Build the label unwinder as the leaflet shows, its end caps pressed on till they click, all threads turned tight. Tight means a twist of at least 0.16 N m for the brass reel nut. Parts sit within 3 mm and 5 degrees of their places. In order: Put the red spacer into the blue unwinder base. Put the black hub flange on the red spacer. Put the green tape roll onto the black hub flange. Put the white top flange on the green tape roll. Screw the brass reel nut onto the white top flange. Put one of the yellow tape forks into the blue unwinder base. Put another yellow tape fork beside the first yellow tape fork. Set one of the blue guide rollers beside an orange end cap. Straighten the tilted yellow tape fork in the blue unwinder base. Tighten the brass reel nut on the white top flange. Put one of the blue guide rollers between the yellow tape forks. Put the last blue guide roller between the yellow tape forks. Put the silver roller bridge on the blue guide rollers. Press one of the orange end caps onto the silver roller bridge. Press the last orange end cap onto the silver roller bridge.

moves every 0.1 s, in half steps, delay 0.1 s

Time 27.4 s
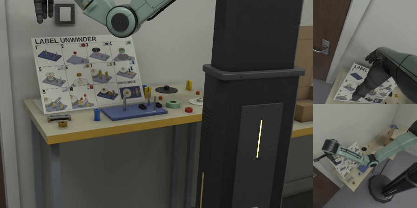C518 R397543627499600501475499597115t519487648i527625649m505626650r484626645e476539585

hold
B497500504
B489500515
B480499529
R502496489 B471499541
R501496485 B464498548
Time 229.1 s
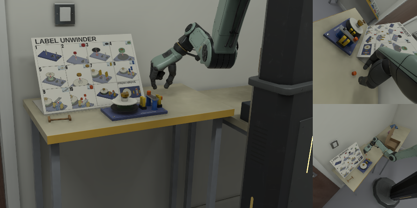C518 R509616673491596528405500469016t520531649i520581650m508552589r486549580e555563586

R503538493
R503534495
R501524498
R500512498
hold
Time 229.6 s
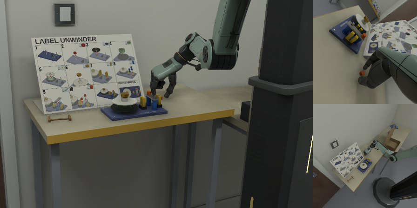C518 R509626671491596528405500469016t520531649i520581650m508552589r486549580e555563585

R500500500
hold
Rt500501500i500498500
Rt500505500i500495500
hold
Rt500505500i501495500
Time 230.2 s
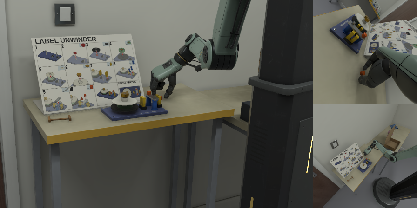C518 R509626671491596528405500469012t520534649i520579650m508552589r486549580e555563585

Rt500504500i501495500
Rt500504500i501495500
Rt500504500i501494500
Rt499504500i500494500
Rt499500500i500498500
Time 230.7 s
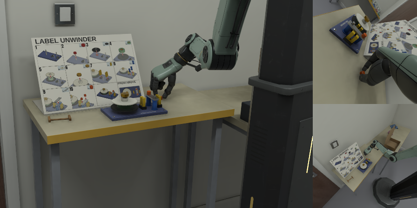C518 R509626671491596528405500469003t520540649i521573651m508552589r486549580e555563585

Rt501505498i501494498m500500499r500500499
Rt502510497i502490496m500500496r500500496
R500502500t502513496i502487495
R500500500t501510497i502490497m500500496r500500496
R500490498t501506498i501495498m500500496r500500497
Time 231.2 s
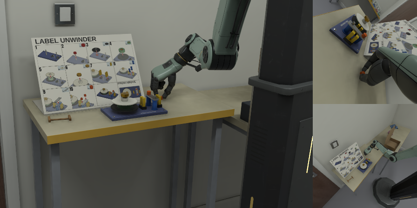C518 R509626671491596528405500469001t520541648i521570650m508552586r487549576e555563585

R499480496t500505499i500496499m500500496r500500497
R498476482m500500496r500501497
R497474462500498500500m500500497r500501497
R498466441500494500500t501505498i501494498m500501497
R499456428500492500500t501507498i501492498r500501498
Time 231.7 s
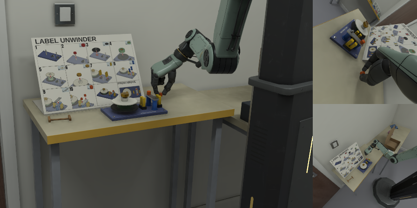C518 R509620665491596528405500468002t519541649i521571650m508553580r486550571e555565580

R502448419498488500500t501508498m500501498r500501498
R501444416498486500500t502509497i502491497m500500498r500501498
R494456415498488500500t502510497i502489496m500500498r500501498
R484474415498488500500t502512497i502488496
R478490423498490500500
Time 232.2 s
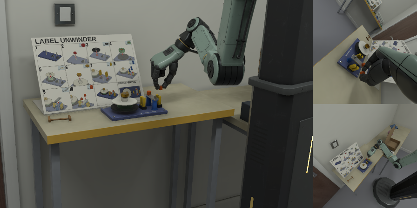C518 R508607643488595527409500458001t520541648i522570650m508554576r486551568e557571564

R476502434498494500500
R480508449498496500500
R486506466t501509497i501490497
R494504485498498500500t501505498i501494498
Rt501504499i501495499
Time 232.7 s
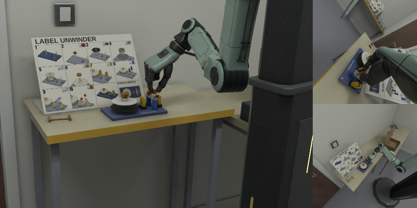C518 R503607628487596526411500454001t520542648i521571650m508554576r486551568e558573553

R500500500m500500501r500500501
Rm500500502
Ri500495498r500499502
hold
hold
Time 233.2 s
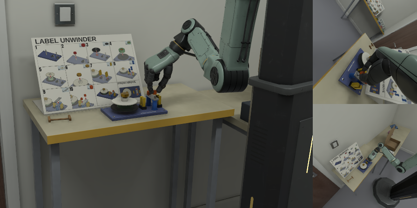C518 R503607628486596526411500454002t520541649i521571650m508554578r486551569e558573552

hold
R500502500
R502504500501500498500
hold
hold
hold
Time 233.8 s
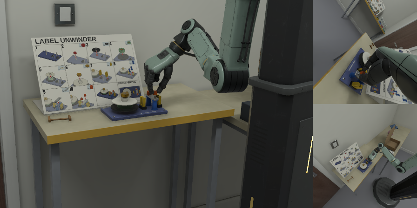C518 R503608628487596526411501454002t520541649i521571650m508554578r486550570e558573552

hold
R502500500499500502500
hold
R502504500
R500508500
R500508500
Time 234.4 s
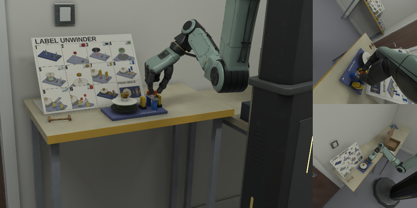C518 R503608628486596526411500453002t520541649i521571650m508554578r486550570e559573552

R500508500
R500508500
R500506500
hold
hold
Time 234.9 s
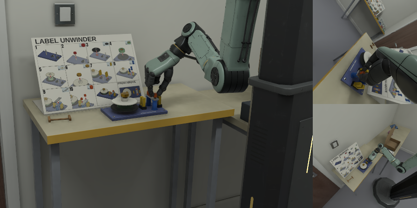C518 R503610628486596526411500453002t520541649i521571650m508554578r486550570e559573552

hold
R500502500t500509497i501491497m500499501
R500504500t501515495i502486495
R500506500t501516495i502485495m500500499r500501499
R500506500i503485495m500501498r500501498
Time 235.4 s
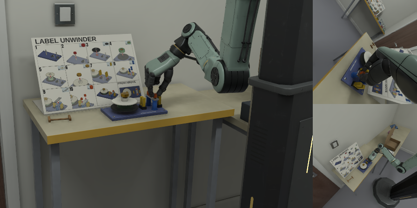C518 R503611628486596526411500454001t520542648i521571650m508553579r486550570e559573551

R500506500m500501498
R500508500t502517494i503483494m500500498
R500510500t503520493i503480493
R500512500t504524491i504477491
R498514500t504527489i504474488
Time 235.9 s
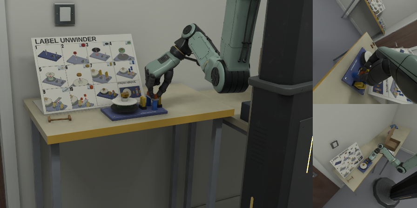C518 R503612628486596526411500454000t519542648i522570650m509554576r486551568e559573551

R498514500t506530487i503472486
R499514502t506534485i502472486r500500499
Rt504533485
Rt501529487i505472486
Ri506472485
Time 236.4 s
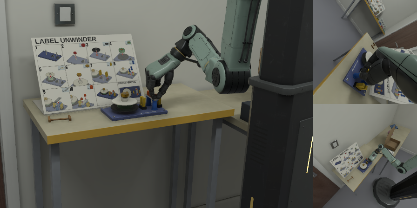C518 R504613627486596526412499453000t523546647i522565648m509554576r486551567e559573550

hold
R499502502500500500500
hold
hold
hold
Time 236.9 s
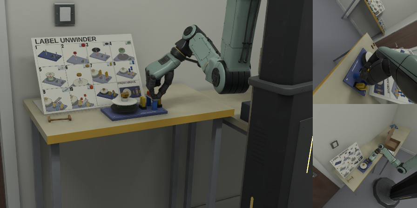C518 R504613627486596525412499453000t523546647i522565648m509554576r486551567e559573550

R500500500
hold
hold
hold
R500500500
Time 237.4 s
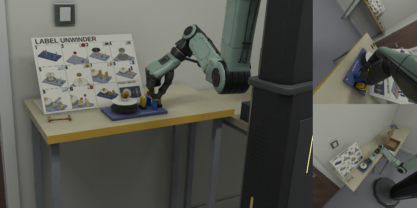C518 R504612627486596525412499453000t522547647i522565648m509554576r486551567e559573550

hold
hold
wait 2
Rt501520491i504480491m500500502r500499502
Rt499503498i501497498m500500505r500497507
Rt497490501i498511501m499499511r500497509
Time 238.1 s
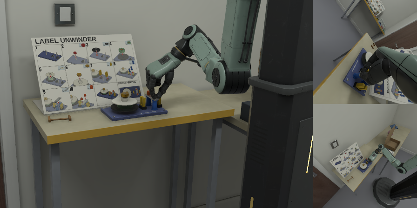C518 R504612627486596526412499453000t522547647i522565648m509553576r486551568e559573550

Rt497487502i498514502m499499507r500498508
Rt497486502i498514502r500500506
Rt499494501i499505501m500500503
Rt500499500
R500500500i500499500m500500503
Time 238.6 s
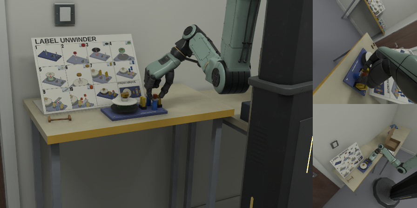C518 R504612627486596525412499453013t519533649i520579650m508552586r487548579e559573550

R497498507t500501500m500500502
R493496512t500501500
R493488512
R496480509501500498500
R497478505
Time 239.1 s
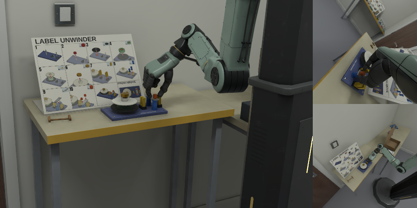C518 R503611629486596525412499453012t519534648i521579650m508552589r487548580e559573552

R499482502500500500500
R499490502
hold
hold
hold
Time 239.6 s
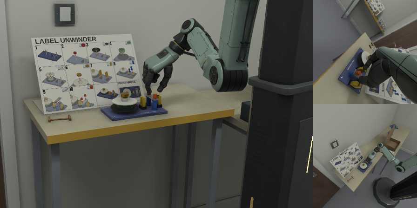C518 R503607630487596526412500453012t519534648i521579650m508552589r487548580e558573554

Ri500499500
Rt500504500i500496500
Ri500496500
Rt500504500i500495500
Rt500504500i501495500
Rt500504500i501495500
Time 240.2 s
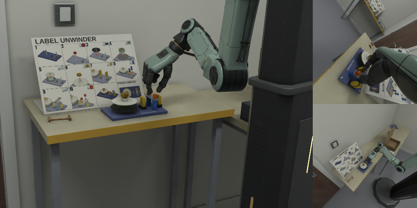C518 R502607630487596526412500453005t519539648i521573650m508552589r487548580e558573554

Rt500504500i501495500
Rt500504500i500495500
Rt500504500i500495500
Rt500504500i501495500
Rt500504500i501496500
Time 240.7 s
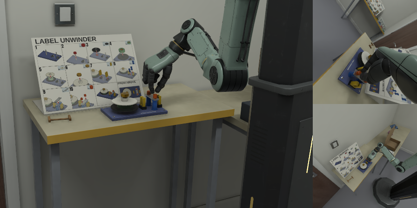C518 R502607630487596526412500453000t520545649i522566650m508552589r487548580e558573554

Rt500504500
Rt500501499i500498499
Rt500507498i501491497m500500499r500500499
Rt501509497i502489497m500500496r500500496
Rt500504499i500495499
Ri500496499m500500496r500500496
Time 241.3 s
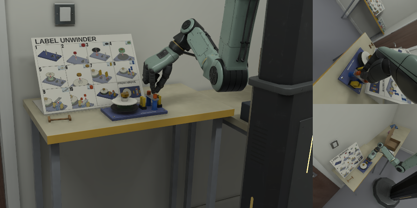C518 R503607630487596526412500453000t520548648i523562650m508552588r487548578e558573554

Rt500504499i500498499m500500497r500501497
hold
R500504500i501497499
R500508500m500500499
R500508500
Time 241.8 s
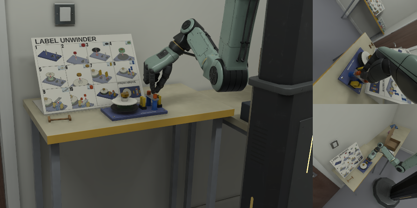C518 R502608630487596526412500453000t519548649i522563650m508552583r486549573e558573554

R500508500
R500510500
R502510500t501508497i501492497
R502512500t502515494i503485494m500501499r500500499
R502514500t502519493i503480492m500501497r500501497
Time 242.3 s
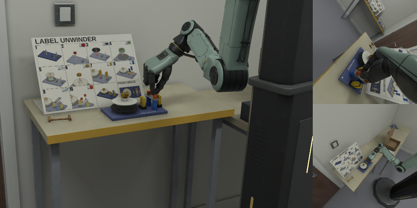C518 R502609630486596526412500453000t519548648i523563650m508552582r486549573e558573553

R502516500m500500496
R503520497m500500497r500501497
R502500500500500500500t502516494m500501497r500501497
hold
Rm500501498
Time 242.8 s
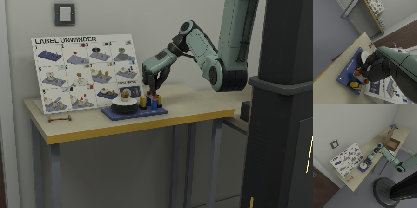C518 R501608630486595526412499453000t516557645i530556649m508553578r486551569e558573554

Rr500501499
hold
hold
R508500500500500498500t505508497
R512496499t504500499i495495497m500499503r500498503
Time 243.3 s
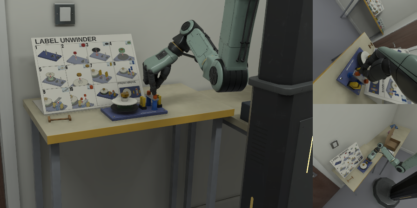C518 R501608630485595527412499453000t516558645i531556649m508554576r486552567e558573553

R514492497500500498500t503488502i493508501m500499507r500499506
R511492495t503482503i494517502m500498510r500497509
R505494497500498498500t505483504i497517503m500500507r500499507
Rt504488503m500500507r500499506
Ri499504500m500500504
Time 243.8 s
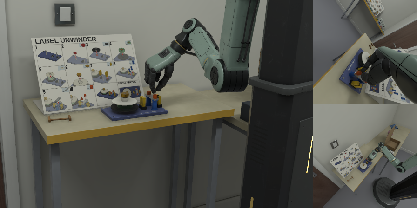C518 R504607629486596526412500453000t517543648i524570650m508552586r487549576e558573553

Rt501499500r500499502
Rt501499500i499501500
Rt501496500i499504500
Rt500493501i498507500
Rt501491500i498508499
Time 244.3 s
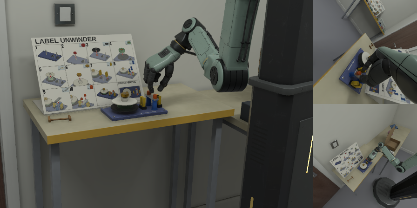C518 R504606629486596526412500453007t519538648i522575651m508552589r486548580e558573553

Rt501494500
hold
hold
hold
R500498498
R500486498
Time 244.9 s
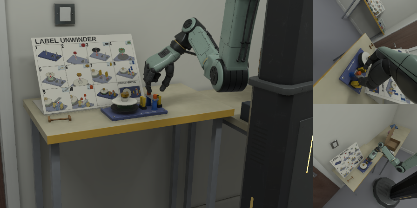C518 R504606629486596526412500453019t519529648i520583650m508553590r486548580e558573553

R500470500
R495452497
R488438493
R476442485
R466454477
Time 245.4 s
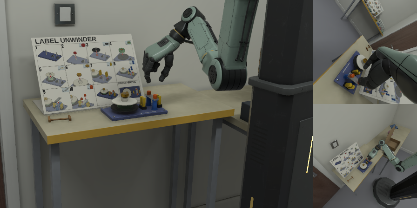C518 R502595628486596526412500453019t520529648i520583650m508553590r486548580e557572556

R466470477
R474484484498500500500
R486494493
R498500499
hold
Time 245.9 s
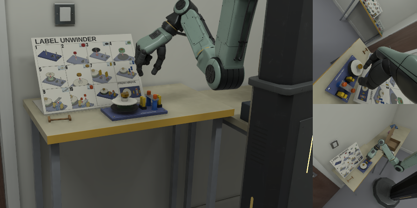C518 R495589624487596526412500453019t520529648i520583650m508553590r486548580e555572557

hold
hold
hold
hold
hold
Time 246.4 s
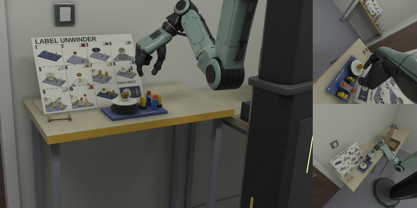C518 R495589623486596525412500453019t520529648i520583650m508553590r486548580e556572557

hold
hold
hold
hold
hold
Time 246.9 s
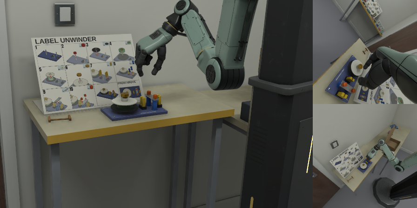C518 R495589623486596525412500453019t520529648i520583650m508553590r486548580e556572557

done
